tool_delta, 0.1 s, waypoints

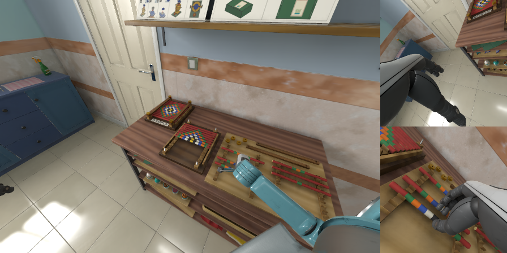R 235 581 352, 6 99 12, 46 -14 88, 21, tips 15 29 124, 24 64 125, 6 64 126. L -430 327 87, 0 100 0, 37 0 -93, 96, tips 15 12 123, 21 -106 124, 4 -106 125. Base. Head -22 41. Camera 1432, 0 65 76, 100 0 0

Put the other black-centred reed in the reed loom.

R500498516499500499490t500504500i500494500m500494499 L500500501 B500500500 E505500
